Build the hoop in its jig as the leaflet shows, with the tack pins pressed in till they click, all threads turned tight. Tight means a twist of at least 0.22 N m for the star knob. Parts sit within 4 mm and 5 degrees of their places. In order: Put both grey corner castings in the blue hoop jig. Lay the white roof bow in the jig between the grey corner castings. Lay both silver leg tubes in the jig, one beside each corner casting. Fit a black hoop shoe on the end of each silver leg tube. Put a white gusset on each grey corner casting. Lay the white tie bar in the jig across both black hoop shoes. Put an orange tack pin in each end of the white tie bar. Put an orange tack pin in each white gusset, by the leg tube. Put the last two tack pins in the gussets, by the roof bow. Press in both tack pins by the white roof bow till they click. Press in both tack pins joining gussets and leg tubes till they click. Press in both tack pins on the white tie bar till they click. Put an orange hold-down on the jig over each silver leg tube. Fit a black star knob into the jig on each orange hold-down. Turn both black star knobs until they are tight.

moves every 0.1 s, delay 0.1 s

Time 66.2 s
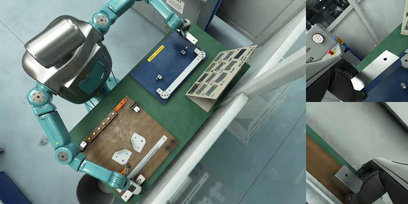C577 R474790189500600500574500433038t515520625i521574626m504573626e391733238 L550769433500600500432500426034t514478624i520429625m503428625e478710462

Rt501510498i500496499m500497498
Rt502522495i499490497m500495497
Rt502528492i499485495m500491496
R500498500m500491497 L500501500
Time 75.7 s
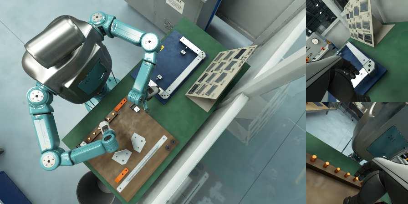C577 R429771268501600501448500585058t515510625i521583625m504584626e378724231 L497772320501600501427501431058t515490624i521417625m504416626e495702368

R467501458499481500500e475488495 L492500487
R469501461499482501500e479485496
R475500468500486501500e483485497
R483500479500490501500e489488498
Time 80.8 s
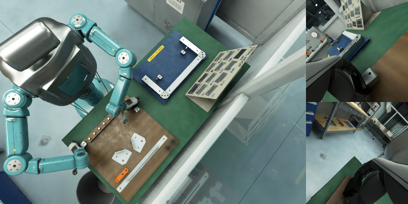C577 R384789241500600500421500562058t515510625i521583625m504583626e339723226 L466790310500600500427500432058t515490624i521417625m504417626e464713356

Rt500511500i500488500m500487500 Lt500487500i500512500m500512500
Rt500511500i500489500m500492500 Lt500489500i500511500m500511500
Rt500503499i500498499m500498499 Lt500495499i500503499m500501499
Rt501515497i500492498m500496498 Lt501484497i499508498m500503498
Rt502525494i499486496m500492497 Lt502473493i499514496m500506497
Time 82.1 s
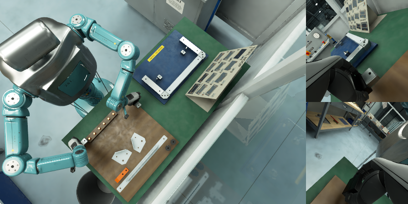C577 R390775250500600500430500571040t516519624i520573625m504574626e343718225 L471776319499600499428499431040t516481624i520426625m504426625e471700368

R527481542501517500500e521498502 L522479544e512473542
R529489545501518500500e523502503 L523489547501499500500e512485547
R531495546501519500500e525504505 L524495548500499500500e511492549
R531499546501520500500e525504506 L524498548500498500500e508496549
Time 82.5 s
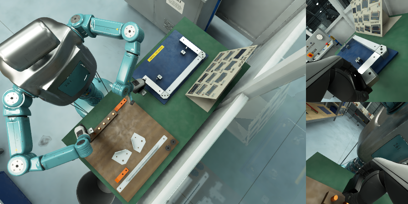C577 R400768265500600500447500585040t516519624i520573625m504574626e350718226 L479769335500600500428500430040t516481624i520426625m504426625e475693382

R530500546501520500500t501528492e526504507 L524499548e503498550
R530500546500519499500e526504509 L524500548e502503551
R531500546500519499500e528505511 L524500548500499500500
R531500546501519499500e528503512 L524500549
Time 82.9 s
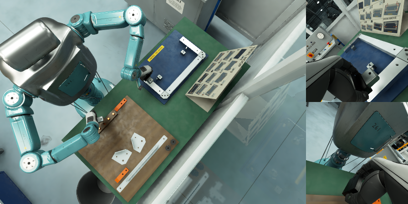C577 R413768285499600499473500596040t516518624i520573625m504574626e361719229 L489768356500600500429499429040t516481624i520426625m504426625e477693404

R531501546501520499500e529502513 L524499548501499500500
R531500546500520499500e531500516 L524499548501498499500
R531500546500519499500e531500518 L524499548
R531499546501519499500e532498521 L524499548500499500500t500472492i500519496
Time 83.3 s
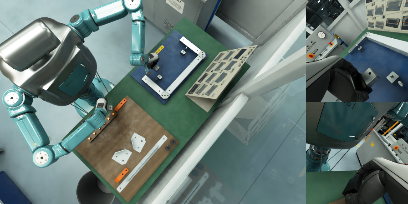C577 R426768305499600500502500600040t516518624i520573625m504574626e374720236 L500768376500600500431500428040t516481624i520426625m504426625e473695425

R531500546501519499500e532496523 L524500548500499500500e480519543
R531501545500519499500 L524500548e478523540
R532500545500520499500 L525499550500499499500e478515535
R531499546500520498500 L524499549500498499500
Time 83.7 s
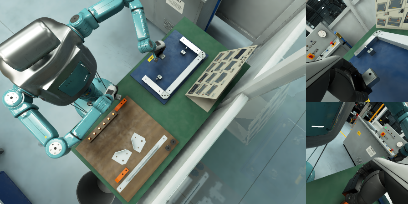C577 R439768324499600500529501596040t516518624i520573625m504574626e389718246 L510768397499600500432499427040t514481624i521426626m504426625e465701444

R531500546500519498500 L524499548
R531500544500518498500 L523499546
R528500541500518499500 L521499542500499500500
R522500533500514499500t500528492i500481495m500488496 L516499533
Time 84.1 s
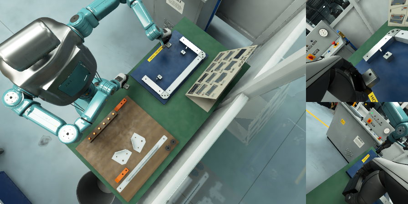C577 R451768344499600500554501584040t516518624i520573625m504574626e401716262 L520768418499600500433499426040t514481624i521427626m504426625e456706454

R515500522500509499500 L511499521t503471492
R509500511500505498500 L505499511
L502499504501500499500
R501500500500501499500
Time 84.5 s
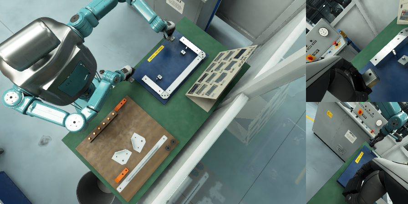C577 R458768354500600500566500575040t514518624i521573625m504574626e407716273 L525768428499600500434499425040t514481624i521427626m504426625e454707457

hold
R500499500
B501505500
Rt503528493 B503517500
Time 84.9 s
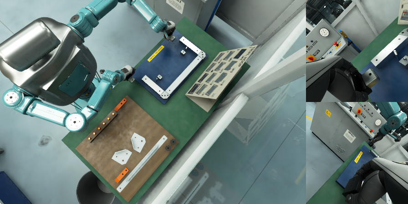C577 R458768354500600500567500574040t514518624i521573625m504573626e407716273 L526768429500600500434500425040t514481624i521427626m504426625e454707457

Lt504471492 B504532500
L502502502 B505541500
B506541500
B505531500
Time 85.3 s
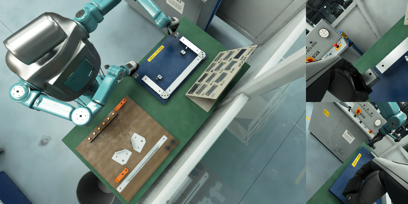C577 R467768363501600500567500574040t515518624i521573625m504573626e415716282 L534768438500600500434500425040t515481624i521426626m504426625e462707466

B502514500
hold
hold
hold
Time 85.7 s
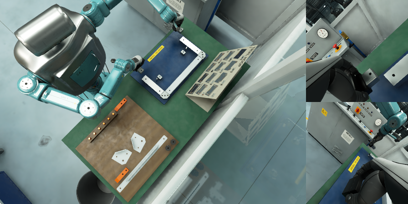C577 R472768369501600500567500574040t515518624i521573625m504573626e420716288 L539768444500600500434500425040t515481624i521426626m504426625e467707472

hold
hold
hold
R499507499500501500500 L499506499500499500500
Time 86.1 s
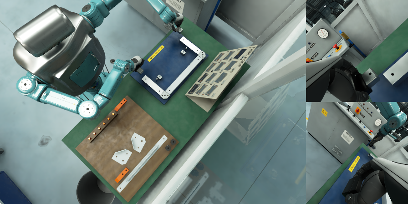C577 R472768369501600500567500574040t515518624i521573625m504573626e420716288 L539768444500600500434500425040t515481624i521426626m504426625e467707472

R499516499e497518500 L500516498500497500500
R499529499e495532502 L500528498
R499537499e492540504 L499535499
R499532500e493531504 L499531500
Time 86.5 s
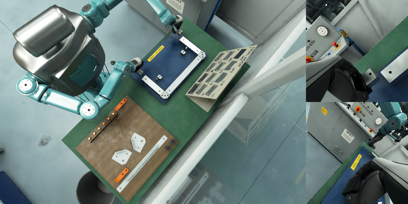C577 R472775369500600500568500574040t515518624i521573625m504573626e419723288 L539775443500600500436500423040t515481624i521426626m504426625e469707470

R500520500 L500520501
R500509500500500500500 L500509500
hold
hold
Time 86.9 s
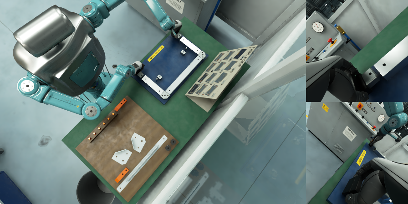C577 R472785369500600500568500574040t515518624i521573625m504573626e417732290 L539785443500600500436500423040t515481624i521426626m504426625e471708468

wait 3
L499499500
hold
Rt504529493i500482496
hold
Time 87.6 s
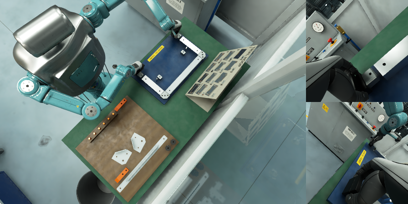C577 R472785369500600500568500574040t515518624i521573625m504573626e417732290 L539785443500600500436500424040t515481624i521426626m504426625e471708468

hold
R499502501499500498500 L500503500499501499500
R499505501498499497500 L501506500499502499500
R500506501 L500507500
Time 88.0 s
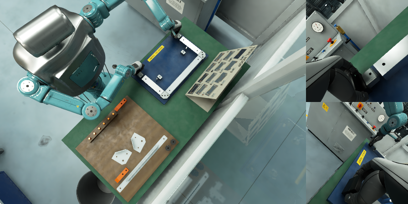C577 R472786369502600499568500574040t516518625i521573625m504573626e417732290 L539786443500600500435500424040t515481624i521426626m504426625e471708468

R501506500e497509502 L501506499500501500500
R502504498e496511502 L502504498e502504498
R504502495e497508500 L504501496
R509501491t501529492e498502499 L508500492
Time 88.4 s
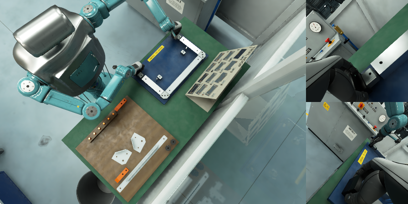C577 R472788369503600498567499574040t517518625i521573625m504573625e416736291 L539788443500600500434500425040t515481624i521426626m504426625e472709468

R512501488 L513500488
R514501487 L514500487
R513500488 L513500488
R510500491 L510500491
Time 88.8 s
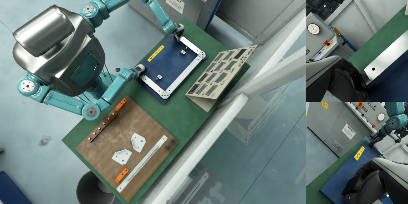C577 R477788364503600498567499574040t516518625i522573625m504573625e416736290 L545788438500600500434500425040t515481624i521426626m504426625e476709463

R507500494 L507500494
R503500497
R501500499
hold
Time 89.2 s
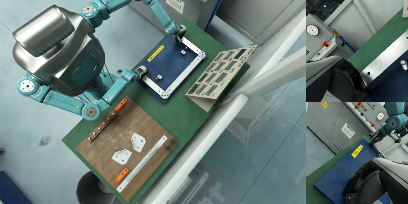C577 R480788362503600498567499574040t516518625i522573625m504573625e416735290 L547788436500600500434500425040t514481624i521426626m504426625e478709459

hold
R500501499t500515497i499491498m500495498 Lt502485497i500509498m500505499
Rt499500500i500499500m500499500 Lt501500500i500501500m500501500
Rt500499500i500501500m500501500 Lt500501500i500499500m500499500
Rt500499500i500502500m500501500 Lt500501500i500498500m500498500
Rt500499500i500502500m500502500 Lt500501500i500498500m500498500
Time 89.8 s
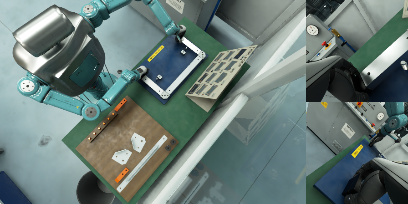C577 R480788362503600498567499574044t516515625i521575626m504575625e416735290 L547788436500600500434500425044t514484625i521424626m504424626e478709459

Rt500498500i500502500m500503500 Lt500502500i500497500m500497500
Rt500494500i500506500m500507500 Lt501506500i500494500m500494500
R500500501t500496500 Lt501505500i500495500m500496500
Rt500498500m500504500 Lt501503500
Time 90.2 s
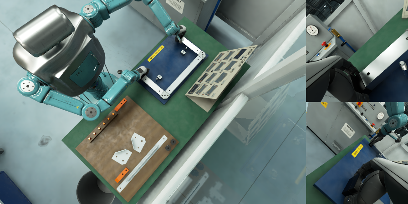C577 R480788362503600498567500574052t516512625i521579626m504580626e416735290 L547788436500600500434500425052t515487625i521420626m504420626e478709459

Rm500501500
R500496500t499501500 L500497500t500499500
R500490500 L500490500
R500480500 L500479500
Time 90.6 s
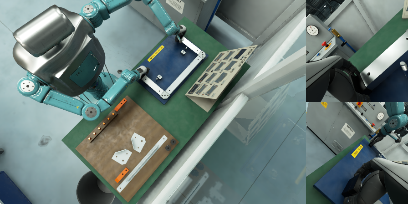C577 R480787362503600498567500574055t515512625i521581626m504582625e416735290 L547787436500600500434500425055t515488625i521418626m504419626e478709460

R500469499 L499468498500501500500
R498466493500498500500t500506500i500494500m500494500 L497466494500505500500t500494500i500506500m500506500
R495472483500495500500t500511500i500489500m500489500e499479481 L494472488500510500500t500489500i500511500m500512500
R490483471500491501500t500512500i500488500m500488500e492484472 L492483482500514501500t500488500i500512500m500513500
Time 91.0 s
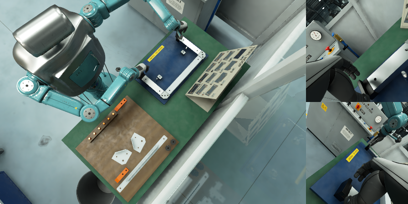C577 R479775360503600498565499576049t515515625i521578626m504579626e417730287 L546775434501600499430500428049t515485625i521421626m504422626e476707463

R486492459500488501500t500511500i500488500m500487500e483494466 L491493477500518501500t500489500i500513500m500512500
R484498451501486501500t500509500i500494500m500494500e477501464 L490499475500519500500t500491500i500506500m500506500
R483501447501484501500t500504500i500495500m500495500 L489501475500520500500t500496500i500505500m500504500
R483501446500484501500t500501499 L489501476500520500500t500500499i500503499m500502499
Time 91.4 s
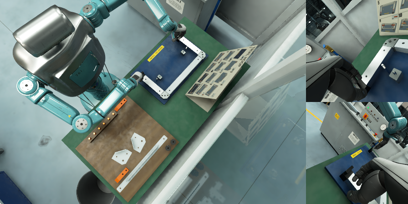C577 R473771342503600499551499586023t515528625i521566626m504566626e411726274 L542771424500600500414500449023t515472625i521434626m504435626e473706466

R482501447500484501500t500505498i500495499m500496499 L490500476500520500500t500496499i500505499m500503499
R482501447500484501500t500502500i500499500m500499500 L490500475500520500500t500498500i500501500m500500499
R483501446500484501500 L490500475500519500500i500499500
R483501446500484501500i500502500m500501500 L489500475499519500500m500499500
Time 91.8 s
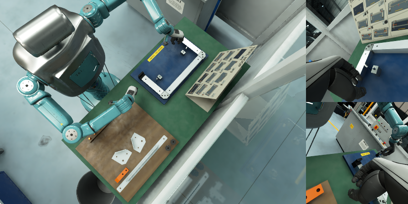C577 R466771319503600500529499596017t515531624i521562625m504563625e400728262 L538772414500600500403500477017t515470624i521438625m504437625e472707467

R482501447500484502500e484495486 L489500475499520500500i500499500
R482501447499484502500 L489500475500520501500
R483501446499484501500 L490500476500520501500
R483501446500484501500 L490500475499520500500
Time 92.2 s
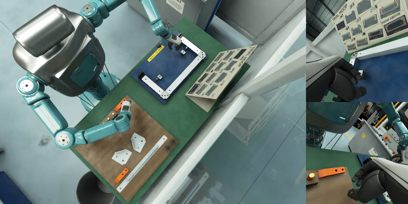C577 R458771297502600500506500600019t515530625i521564625m504564625e392726255 L533771403500600500400500506019t515470624i521436625m504436625e472707467

R482501447500484501500e494491493 L490500475499519500500
R483501448499484501500e497488495 L489500475500519500500
R484501451499485501500e500490497 L490500475500520500500
R487501460499488501500 L490500476500520500500e506495493
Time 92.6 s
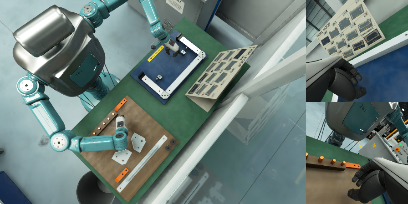C577 R451771274501600501483499599019t515530625i521564625m504564625e389723252 L529772392500600500406500534019t515470624i521436625m504436625e474707465

R491501473499492501500 L490500476500520500500
R495501485499496501500 L489499475499520500500
R498501494 L489501475499519501500
L490500476500519501500
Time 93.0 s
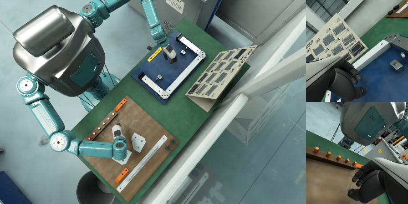C577 R448772264500600501473499596019t515530625i521564625m504564625e390721252 L524772382500600500420500560019t515470624i521436625m504436625e476705462

L490500476500520500500
L490500475500520500500
L490500475500520500500
L490500475499520500500
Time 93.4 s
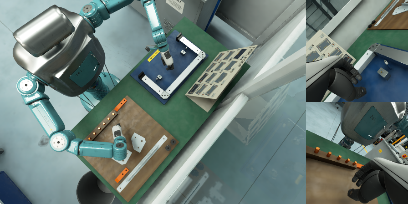C577 R448772264500600500473500596019t515530625i521564625m504564625e390721252 L520772371500600500441500581019t515470624i521436625m504436625e480704457

L489500475499519500500e510494481
L489500475500519500500e510495480
L490499475500520500500e510499479
L489501476500520500500e509501480
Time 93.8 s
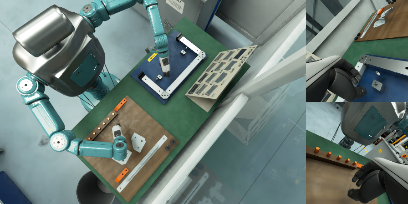C577 R448772264500600500473500596019t515530625i521564625m504564625e390721252 L515772360500600500467500594019t515470624i521436625m504436625e484703449

L490500475500520500500
L489500475500520500500
L489500475500520500500
L490500476500520500500
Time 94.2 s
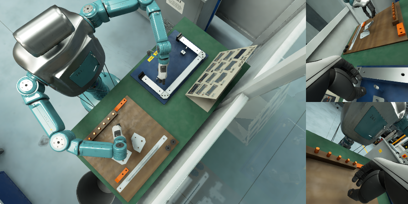C577 R448772264500600500473500596019t515530625i521564625m504564625e390721252 L511772349500600500496500600019t515470624i521436625m504436625e488704439

L490500476500520500500
L490500475499520500500
L489500475499520500500
L489500475500519500500
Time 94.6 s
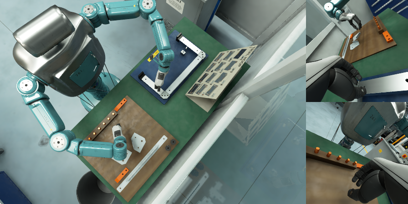C577 R448772264500600500473500596019t515530625i521564625m504564625e390721252 L507772339500600500526500597019t515470624i521436625m504436625e491707428

L489500475500519500500e502504465
L490500475500520500500
L490500475500520500500
L490500476500519500500
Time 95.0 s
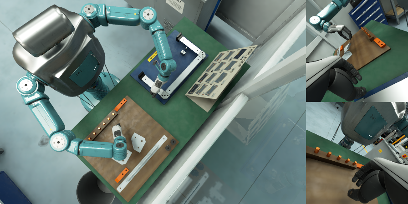C577 R448772264500600500473500596019t515530625i521564625m504564625e390721252 L502772328499600500553500585019t515470624i521436625m504436625e492710414

L491500477500518499500
L492500481500515499500
L494500487500510500500
L497500494500505500500
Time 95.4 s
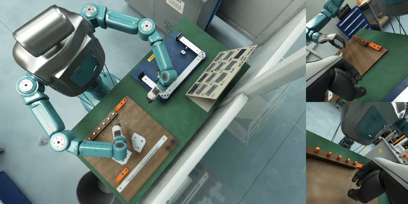C577 R448772264500600500473500596019t515530625i521564625m504564625e390721252 L498771319500600500572500570019t515470624i521436625m504436625e490713398

L499500498500502500500
hold
hold
hold
hold
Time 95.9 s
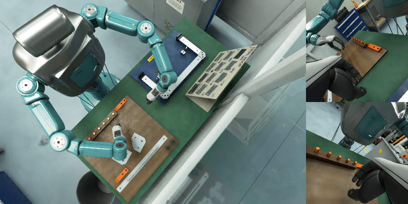C577 R448772264500600500473500596019t515530625i521564625m504564625e390721252 L498771318500600500574500567019t515470624i521436625m504436625e489713395

hold
L501501500
hold
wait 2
B502496500
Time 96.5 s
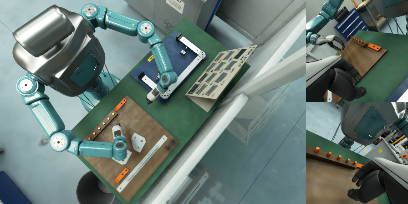C577 R448772264500600500473500596019t515530625i521564625m504564625e390721252 L498772318500600500574500568019t515470624i521436625m504436625e489714395

B509486500
L500500499 B518473499
B524462499
B525459499
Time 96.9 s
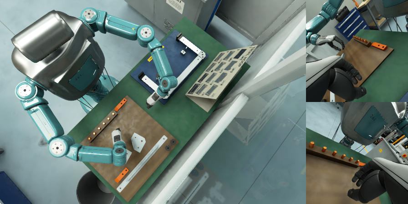C577 R448772255500600500473500596019t515530625i521564625m504564625e390721245 L498772309500600500574500567019t515470624i521436625m504436625e489714388

B523464499
B517474499
B508488500
hold
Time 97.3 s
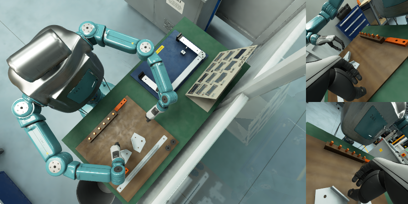C577 R447772236500600501474499596019t515530625i521564625m504564625e389721226 L497772290500600501574500567019t515470624i521436625m504436625e489713368

hold
hold
hold
hold
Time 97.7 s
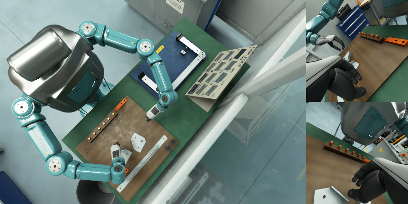C577 R447772238500600500474500596019t515530625i521564625m504564625e389721226 L497772292500600500574500567019t515470624i521436625m504436625e489713368

hold
R500505499
R500512498499499500500
R500514499
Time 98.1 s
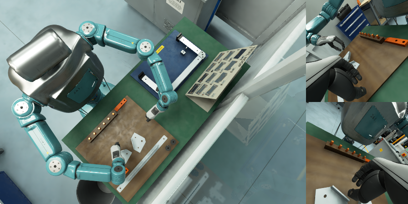C577 R447774237500600500473500596019t515530625i521564625m504564625e389722226 L497772291500600500574500567019t515470624i521436625m504436625e489713368

R500513500
R500508500
hold
hold
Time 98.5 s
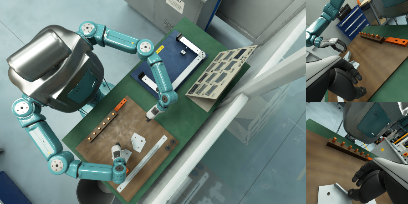C577 R447778237500600500473500596019t515530625i521564625m504564625e389724227 L497772291500600500574500567019t515470624i521436625m504436625e489713368

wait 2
R500503501501500500500
R501508501
R501515501
R500520500
R500522500
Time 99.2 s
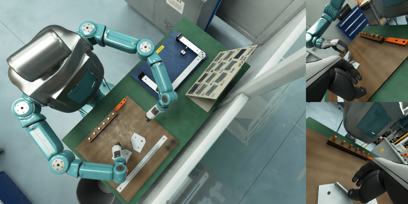C577 R447781237500600501473499596019t515530625i521564625m504564625e390725228 L497772291500600500574500567019t515470624i521436625m504436625e489713368

R500521500
R500516501
R500509500
R500504500
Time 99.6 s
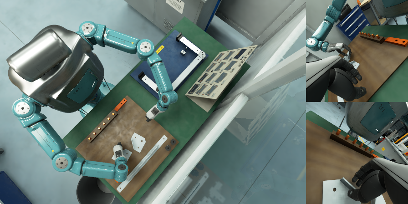C577 R447789237500600501473499596019t515530625i521564625m504564625e391729230 L497772291500600500574500567019t515470624i521436625m504436625e489713368

hold
hold
Rt500504500i500498500m500497500
Rt500506500i500496500m500495500
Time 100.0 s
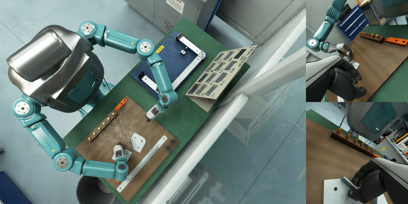C577 R447790237500600500473500596018t515531625i521563625m504563625e391730230 L497772291500600500574500567019t515470624i521436625m504436625e489713368

Rt500506500i500496500m500495500
Rt500505500i500495500m500495500
Rt500505500i500495500m500495500
Rt500505500i500495500m500495500
